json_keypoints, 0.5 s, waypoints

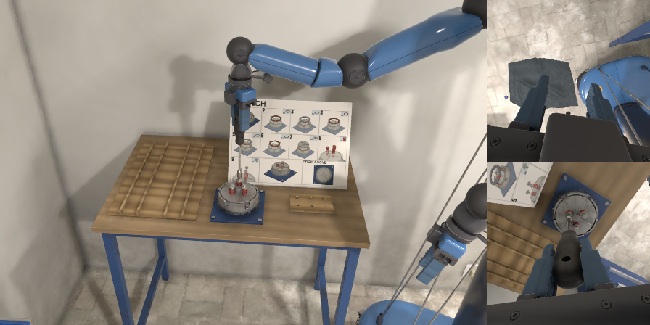R 712 -231 298, -1 0 -100, -54 84 1, 31. L 286 215 144, 34 0 -94, -45 -88 -17, 50. Base. Camera 748 906 920, -3 -83 -56, -100 4 1
{"right": {"points": [712.6, -231.4, 418.2, 725.7, -252.5, 298.1, 697.9, -209.6, 298.4]}, "left": {"points": [245.3, 215.1, 256.5, 270.4, 184.6, 138.0, 302.1, 245.5, 149.5]}, "base": [0.0, 0.0, 0.000]}

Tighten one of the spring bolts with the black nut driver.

{"right": {"points": [715.8, -232.5, 418.3, 736.0, -229.5, 298.2, 694.8, -235.9, 298.4]}, "left": {"points": [245.1, 215.2, 256.6, 270.2, 184.7, 138.0, 301.9, 245.7, 149.5]}, "base": [0.0, -0.2, 0.000]}
